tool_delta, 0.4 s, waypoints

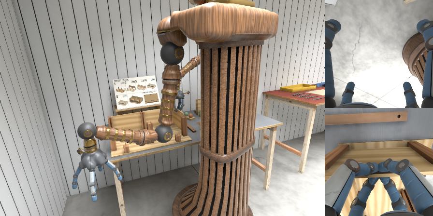R 99 491 1499, 0 100 -3, -50 -2 -86, 7, tips 0 -13 176, 11 -2 176, -2 14 177, -14 4 176. L -370 605 760, 0 100 0, -20 0 98, 195, tips 0 110 179, 110 0 179, 0 -110 179, -110 0 179. Base. Camera 683, -2 30 96, 100 7 0

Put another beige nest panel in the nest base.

R500499510500500500493t494532474i471521477m518459462r535477471 L500500500 B500500500
